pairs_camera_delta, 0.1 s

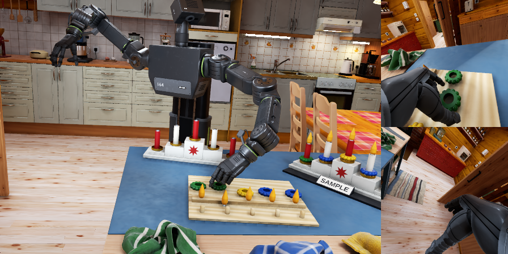R -490 -252 1335, -7 96 27, -42 21 -88, 81, tips 13 -10 103, 18 89 104, 3 90 105, -11 90 102, -24 88 86. L 94 175 1079, -33 78 53, 74 -13 66, 42, tips 13 -2 105, 13 -77 106, 5 -36 62, -8 -34 55, -18 -32 50. Base. Camera 480, 7 -96 -26

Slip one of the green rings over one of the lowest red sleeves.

R: position x=+0 y=+0 z=+0 | L: position x=-1 y=+14 z=+4 rotation rx=+0.0 ry=-0.4 rz=-0.1 grip=+1 thumb thumb_x=+0 thumb_y=+0 thumb_z=+0 index index_x=+0 index_y=+1 index_z=+0 middle middle_x=+0 middle_y=+0 middle_z=+0 ring ring_x=+0 ring_y=+0 ring_z=+0 little little_x=+0 little_y=+0 little_z=-1 | base forward=+0 left=+0 turn_left=+0.0
